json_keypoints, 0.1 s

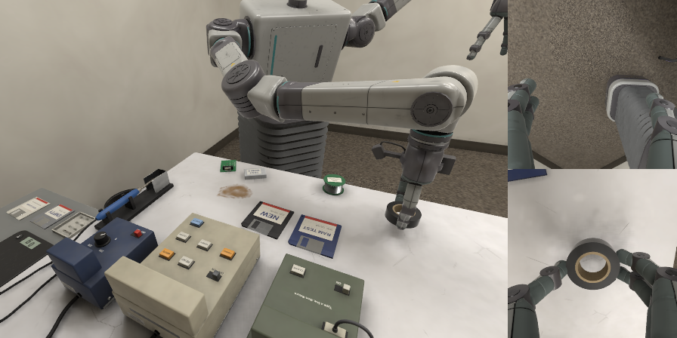R 743 -60 790, 1 0 -100, -64 76 0, 54, tips 0 -36 145, 12 35 147, -12 34 146. L 496 426 1024, 0 0 -100, 0 -100 0, 126, tips 0 75 145, 12 -74 147, -12 -74 147. Camera 1025 -464 1138, -82 26 -51, 33 94 -4
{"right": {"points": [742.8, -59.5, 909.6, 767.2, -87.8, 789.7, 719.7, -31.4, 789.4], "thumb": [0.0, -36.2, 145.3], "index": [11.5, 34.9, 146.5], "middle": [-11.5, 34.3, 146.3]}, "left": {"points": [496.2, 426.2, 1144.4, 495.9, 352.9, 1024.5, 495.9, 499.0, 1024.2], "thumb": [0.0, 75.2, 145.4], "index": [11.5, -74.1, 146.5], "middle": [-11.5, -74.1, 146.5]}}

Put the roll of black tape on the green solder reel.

{"right": {"points": [699.2, -70.8, 928.4, 718.5, -93.5, 808.5, 680.4, -48.3, 808.3], "thumb": [0.0, -23.4, 143.3], "index": [11.5, 24.2, 144.7], "middle": [-11.5, 24.7, 144.6]}, "left": {"points": [495.8, 425.7, 1144.5, 495.7, 352.6, 1024.6, 495.7, 498.7, 1024.5]}}
